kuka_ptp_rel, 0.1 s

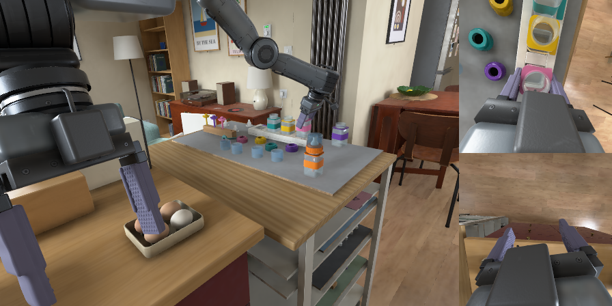R joints -12 -8 20 130 -12 -97 -10, 386 -342 279, 33 -9 -94, -2 -100 9, 94. L joints 22 27 39 38 66 -74 56, 235 700 99, -38 9 -92, 24 97 0, 56. Torso joints 714. Base. Camera 588 -433 436, -52 77 -37, 84 53 -7

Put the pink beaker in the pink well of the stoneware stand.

L: PTP_REL {A1 0.40, A2 0.03, A3 0.58, A4 -1.06, A5 -1.43, A6 1.01, A7 1.21}
L: GRIP(45.6)
